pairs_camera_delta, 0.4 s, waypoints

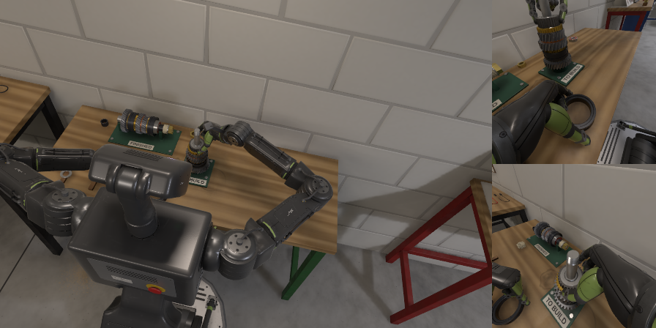R -173 -75 1221, -61 55 57, -24 -81 53, 35, tips 15 12 125, 15 79 125, 7 45 62, -10 42 56, -22 42 51. L -332 102 1250, 24 84 49, -75 48 -45, 65, tips 15 8 124, 15 -100 126, 6 -44 74, -10 -40 66, -22 -39 60. Base. Camera 1895, 12 -59 -80

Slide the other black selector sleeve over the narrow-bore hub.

R: position x=+0 y=+0 z=-1 rotation rx=+0.0 ry=+0.0 rz=+0.1 grip=-15 thumb thumb_x=+2 thumb_y=+22 thumb_z=-3 index index_x=+2 index_y=-21 index_z=-4 middle middle_x=+0 middle_y=+0 middle_z=+0 ring ring_x=+0 ring_y=-1 ring_z=+1 little little_x=+1 little_y=-1 little_z=+1 | L: position x=+0 y=+0 z=+0 rotation rx=+0.0 ry=+0.0 rz=+0.0 grip=-8 thumb thumb_x=+0 thumb_y=-5 thumb_z=+0 index index_x=+0 index_y=+3 index_z=+0 middle middle_x=+0 middle_y=+0 middle_z=+0 ring ring_x=+0 ring_y=+0 ring_z=+0 little little_x=+0 little_y=+0 little_z=+0 | base forward=+0 left=+0 turn_left=+0.0
